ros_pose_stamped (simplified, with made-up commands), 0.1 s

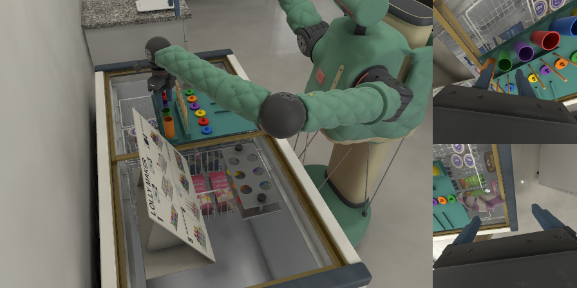R 632 -554 273, 0 0 -100, 0 -100 0, 110. L 798 -60 133, 0 0 -100, -72 -69 1, 48. Base. Camera 967 1026 906, -24 -70 -67, -95 32 0
right_pose: {position: {x: 0.6321, y: -0.5543, z: 0.2731}, orientation: {x: -1.000, y: 0.000, z: 0.001, w: 0.000}}
right_gripper: {position: 0.1100}
left_pose: {position: {x: 0.7979, y: -0.0601, z: 0.1330}, orientation: {x: 0.919, y: -0.394, z: -0.001, w: 0.003}}
left_gripper: {position: 0.0477}
base: {forward: 0.0000, left: 0.0000, turn_left: 0.000}

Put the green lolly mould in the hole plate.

right_pose: {position: {x: 0.6314, y: -0.5548, z: 0.2733}, orientation: {x: -1.000, y: 0.000, z: 0.001, w: 0.000}}
left_pose: {position: {x: 0.7976, y: -0.0609, z: 0.1276}, orientation: {x: 0.919, y: -0.395, z: 0.001, w: 0.002}}
